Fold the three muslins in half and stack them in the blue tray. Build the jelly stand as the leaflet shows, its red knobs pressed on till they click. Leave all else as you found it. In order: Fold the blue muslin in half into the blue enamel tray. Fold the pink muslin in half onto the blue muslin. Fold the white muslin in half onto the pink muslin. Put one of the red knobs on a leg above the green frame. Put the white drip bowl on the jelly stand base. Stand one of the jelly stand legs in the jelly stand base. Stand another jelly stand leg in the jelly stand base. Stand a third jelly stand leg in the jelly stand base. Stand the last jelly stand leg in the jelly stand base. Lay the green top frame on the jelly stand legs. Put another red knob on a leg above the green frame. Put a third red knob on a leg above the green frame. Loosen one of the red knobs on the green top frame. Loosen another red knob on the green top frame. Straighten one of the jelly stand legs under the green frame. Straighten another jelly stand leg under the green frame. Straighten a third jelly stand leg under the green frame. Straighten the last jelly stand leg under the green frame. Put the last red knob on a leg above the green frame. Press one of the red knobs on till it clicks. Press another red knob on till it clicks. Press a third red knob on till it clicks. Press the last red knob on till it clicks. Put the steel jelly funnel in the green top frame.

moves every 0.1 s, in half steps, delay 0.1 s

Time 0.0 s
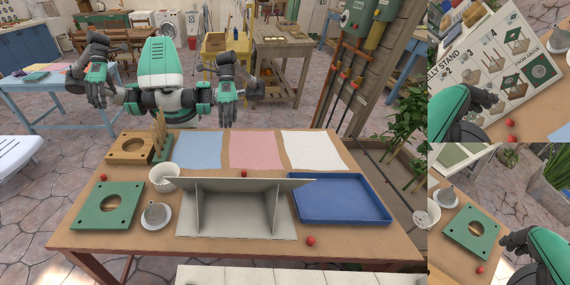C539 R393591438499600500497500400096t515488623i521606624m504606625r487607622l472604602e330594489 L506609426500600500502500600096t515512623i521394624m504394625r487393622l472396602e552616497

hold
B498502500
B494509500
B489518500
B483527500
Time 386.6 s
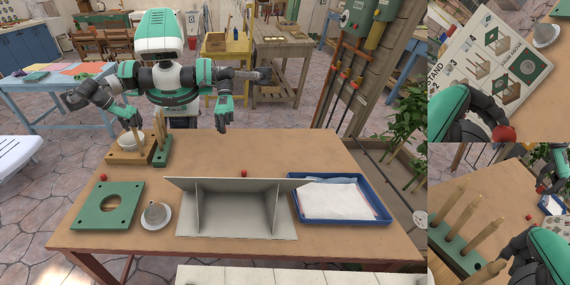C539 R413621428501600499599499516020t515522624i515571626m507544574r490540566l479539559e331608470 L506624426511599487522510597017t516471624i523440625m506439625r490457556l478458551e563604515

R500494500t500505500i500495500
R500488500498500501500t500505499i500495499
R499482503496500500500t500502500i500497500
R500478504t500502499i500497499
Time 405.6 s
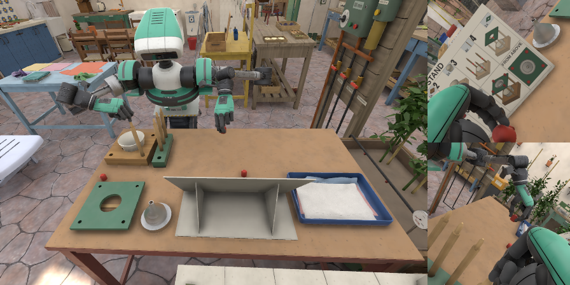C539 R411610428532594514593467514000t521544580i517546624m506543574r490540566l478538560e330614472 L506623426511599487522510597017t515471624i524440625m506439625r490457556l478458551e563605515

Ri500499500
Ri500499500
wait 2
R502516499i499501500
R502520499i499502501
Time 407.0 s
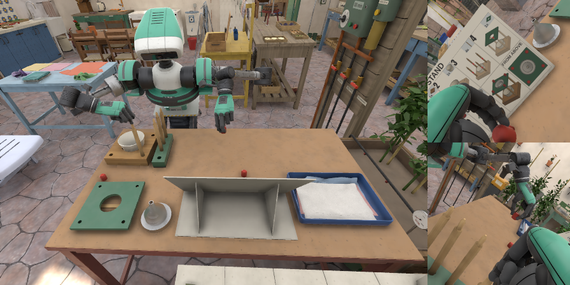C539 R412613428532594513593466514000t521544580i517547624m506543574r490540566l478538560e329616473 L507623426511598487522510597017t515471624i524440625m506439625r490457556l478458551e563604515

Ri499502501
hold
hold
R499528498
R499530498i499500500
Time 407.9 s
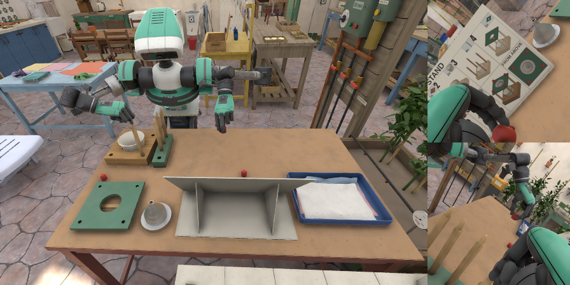C539 R411613428532594513593466514000t521544580i517548625m506543574r490540566l478538560e329616473 L507623427511598487522510597017t515471624i524440625m506439625r490457556l478458551e563604515

hold
R499526496i499503501e495500504
R499514496
R500494496
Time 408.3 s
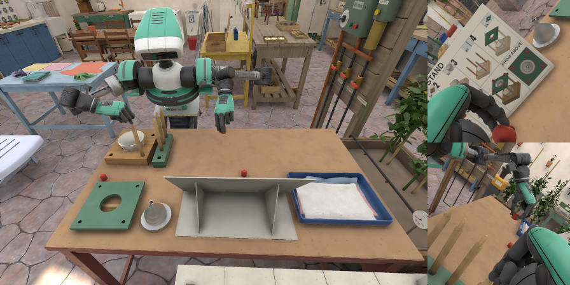C539 R411613428532594514593467514000t521544580i517548625m506543574r490540566l478538560e329615473 L507624427511599487522510597017t515471624i524440625m506439625r490457556l478458551e563605515

R502472499i500501500
R508460505497500508500
R514460514494500513500i500499500
R520472518490500519500i500502501
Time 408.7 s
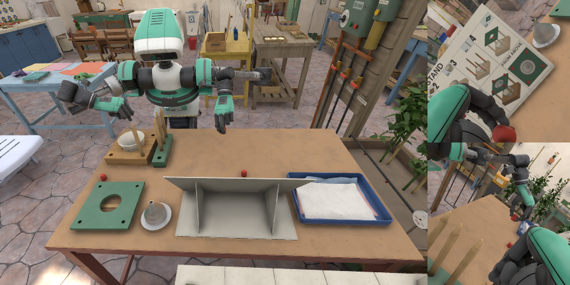C539 R412607429527596512595472514000t521544580i517547624m506543574r490540566l478538560e331611470 L506623426511599487522510597017t515471624i524440625m506439625r490457556l478458551e563605515

R522482517489500521500i500501500
R527488515490500523500
R532492516490500523500
R532494516489500521500e522466485
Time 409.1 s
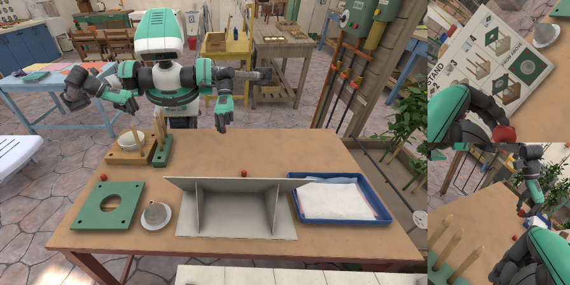C539 R417604432512599505598488516000t521544580i518545624m506543574r490540566l478538560e335605467 L506623426511599487522510597017t515471624i524440625m506439625r490457556l478458551e563605515

R530496516490500519500
R524496512492500514500
R519500510495500510500
hold
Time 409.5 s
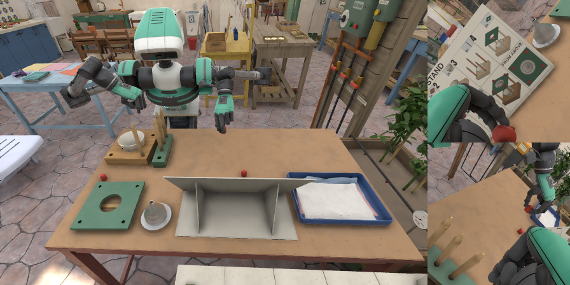C539 R422604434501600500599499516000t521544580i518545624m506543574r490540566l478538560e338601465 L506623426511599487522510597017t515471624i524440625m506439625r490457556l478458551e563604515

hold
R500500500
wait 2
Rt500501502i499505502
Rt499499516i497519505
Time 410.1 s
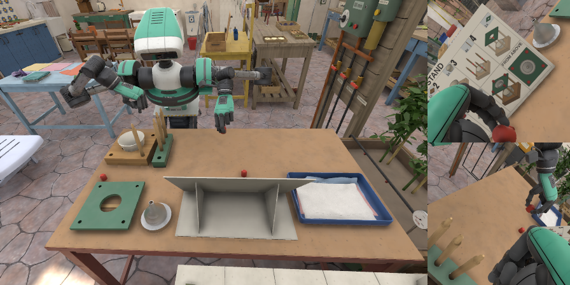C539 R422604435500600500599500516000t521544581i518546624m506543574r490540566l478538560e339600464 L506623426511599487522510597017t515471624i524440625m506439625r490457556l478458551e563604515

Rt497483537i497539504
Rt495454540i498550499l501500500
Rt496450525i500541495
Rt497462506
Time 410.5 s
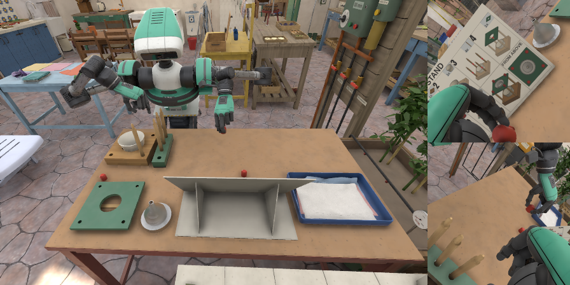C539 R422604435500600500599500516037t517515623i515591627m506543574r490540566l478539560e339600464 L506623426511599487522510597017t515471624i524440625m506439625r490457556l478458551e563604515

Rt499482498
Ri500502500
hold
hold
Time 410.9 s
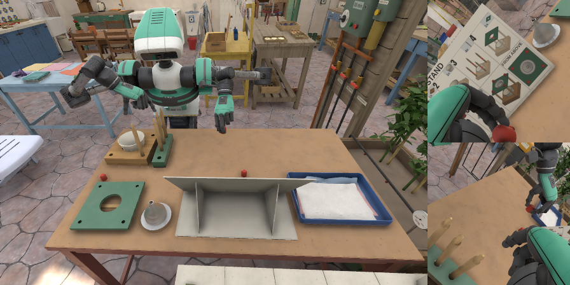C539 R422604435500600500599500516072t515488623i515606623m506543574r490540566l478538560e339600464 L506624426511599487522510597017t515471624i524440625m506439625r490457556l478458551e563604515

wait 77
Rt500503501i500496501
R503500501t500510502i500489502
R508500503t500516501i500485501
R513500506i500486500
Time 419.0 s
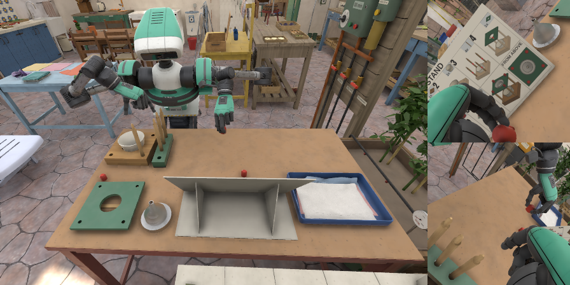C539 R423604435500600500599500516061t515494625i515597625m506543574r490540566l478538560e339600464 L506624426511599487522510597017t515471624i524440625m506439625r490457556l478458551e563604515

R516500509t500509500i500489500
R518502508t500510500i500488500
R519504510t500513500i500487500
R519506510i500488500
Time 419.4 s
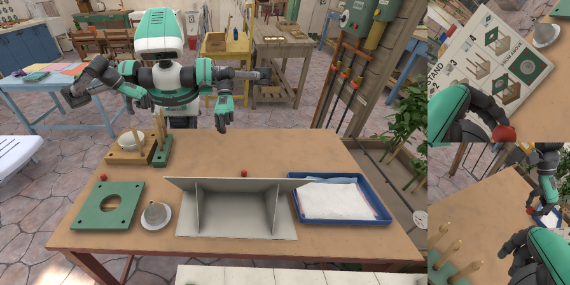C539 R426604436500600500599500516038t515509625i515580625m506543574r490540566l478538560e341600463 L506624426511599487522510597017t515471624i524440625m506439625r490457556l478458551e563604515

R519508510t500509500i500488500
R517508506t500509500i500495500
R516510507t500509500i500495500
R513510506t500502499i500495499
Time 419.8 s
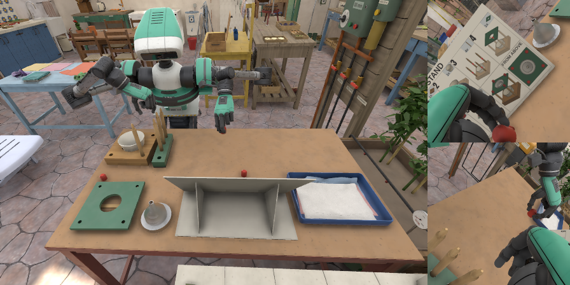C539 R430606438500600500599500516019t515522625i515569625m506543574r490540566l478538560e342601462 L506624426511599487522510597017t515471624i524440625m506439625r490457556l478458551e563604515

R510510505t501509498i502486497m500500498r500501498l501501498
R508512505t500501500i500499500m500501500r500501500l501501500
R507514506t500509498i500494498m500500499r500500499l500501499
R506516504t499498501i498506502m500500501r500500501l500500501
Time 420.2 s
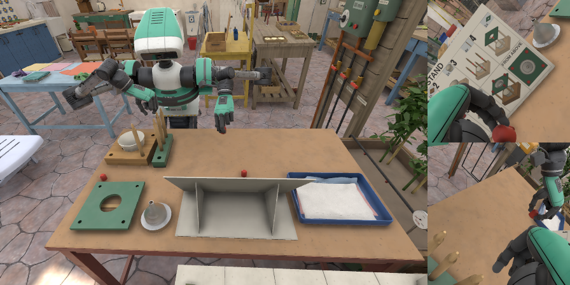C539 R432609439500600500599500516010t516528624i516562624m506544573r490541565l479539559e343602462 L506624426511599487522510597017t515471624i524440625m506439625r490457556l478458551e563604515

R505518502t499499501i499505501
R505520502t500497501
R503520503
R501520502e494502502
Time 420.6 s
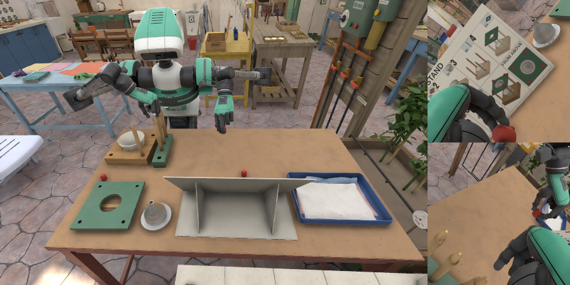C539 R433612439500600500599500516012t515527624i515565625m506544574r490541566l479539560e342603462 L506624426511599487522510597017t515471624i524440625m506439625r490457556l478458551e563604515

R500520500
R500520500
R501518502
R499516503
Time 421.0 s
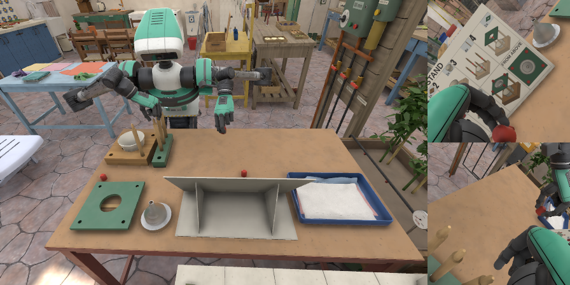C539 R433617439500600500599500516012t515528624i515566625m506544574r490541566l479539560e341605463 L506624426511599487522510597017t515471624i524440625m506439625r490457556l478458551e563605515

R500514500
R500512500
R500510500
hold
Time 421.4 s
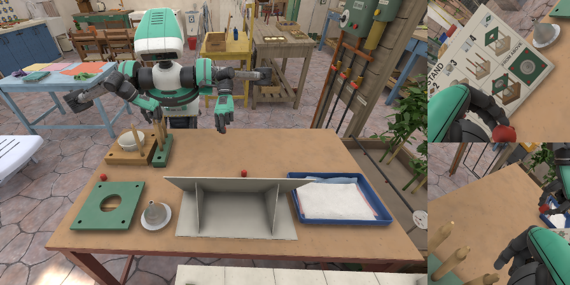C539 R433620439500600500599500516012t515528624i515566625m506544574r490541566l479539560e340607463 L506624426511599487522510597017t515471624i524440625m506439625r490457556l478458551e563605515

hold
hold
R496500501t500505500i500496500
R495500504
R495500504i501495500
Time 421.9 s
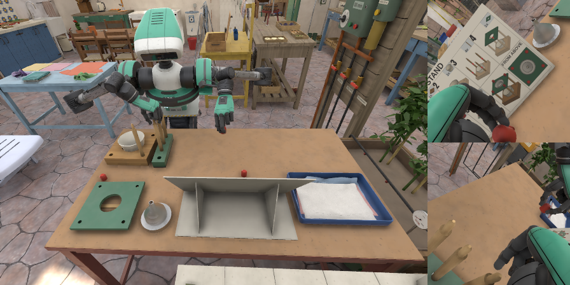C539 R433620439500600500599500516011t515528624i515565625m506544574r490541566l479539560e340607463 L506624426511599487522510597017t515471624i524440625m506439625r490457556l478458551e563605515

Rt500504500i501495500
Rt500504500i501495500
Rt500504500i500495500
Rt500504500i500495500
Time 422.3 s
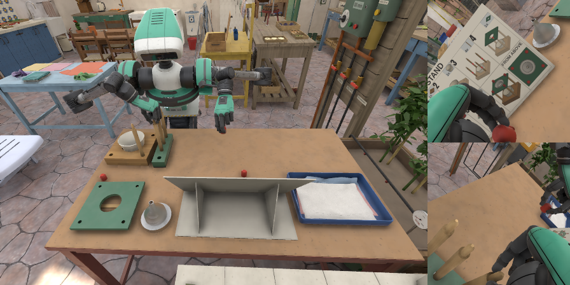C539 R432620440500600500599500516002t515535624i516559626m506544574r490541566l479539560e339607464 L506624426511599487522510597017t515471624i524440625m506439625r490457556l478458551e563605515

Rt500502499i500497499
Rt500506497i501494497m500500498r500500498l500500498
R500494500t501511496i502490496m500500497r500500497
R500486500m500500497l501500497
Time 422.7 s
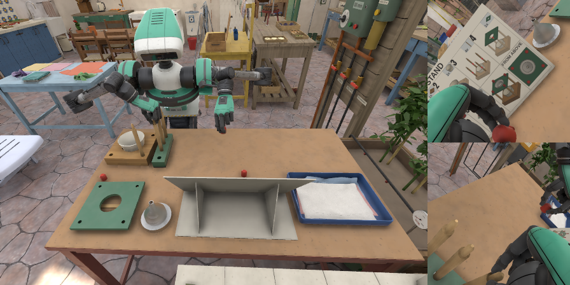C539 R432620440500600500599500516000t515535624i516557625m506544573r490541565l479539559e340607464 L506624426511599487522510597017t515471624i524440625m506439625r490457556l478458551e563605515

R500474500m500500497r500500497
R500464500m500500497r500500497l501501497
R500452500m500500497r500500497
R498442501m500500497r500500497l500500498
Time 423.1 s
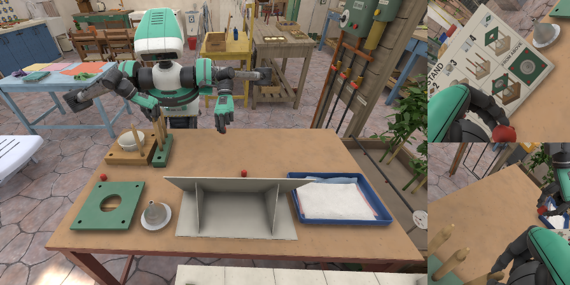C539 R432615440500600500599500516000t515536624i516557625m506544569r490541561l479540555e341604463 L506624426511599487522510597017t515471624i524440625m506439625r490457556l478458551e563605515

R498434501m500500497l500500498e515466494
R496434500m500500497r500501497l500500498e514462497
R491446499t501506499i501494498m500500497l500501498
R482462498t501503499i500496498m500501498r499501499
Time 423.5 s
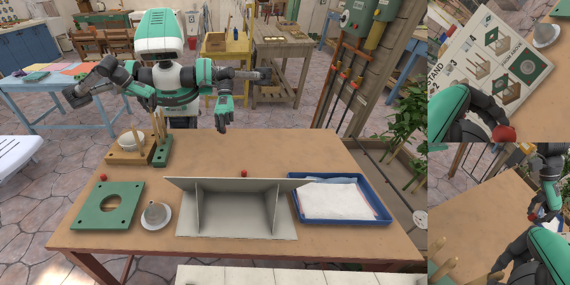C539 R432603440500600500599500516000t515536624i516557625m506544566r491541558l479540553e343599462 L506623426511599487522510597017t515471624i524440625m506439625r490457556l478458551e563604515

R469476497i500496499m500501500l500501500
R452480497m500500502r500501501l500500501
R439486498
R430488497
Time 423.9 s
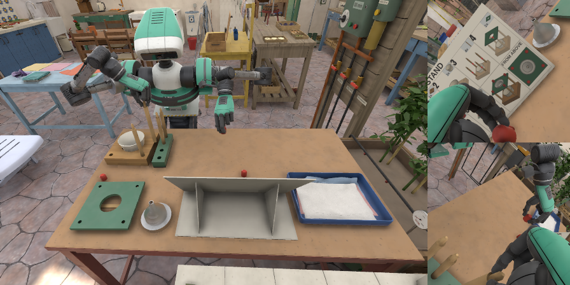C539 R424597439500600500599500516001t515535624i516557625m506545565r490542558l478541553e340597464 L506624426511599487522510597017t515471624i524440625m506439625r490457556l478458551e563604515

R428492496r500500501
R429494495e463500527
R434498495t500505499
R438498494
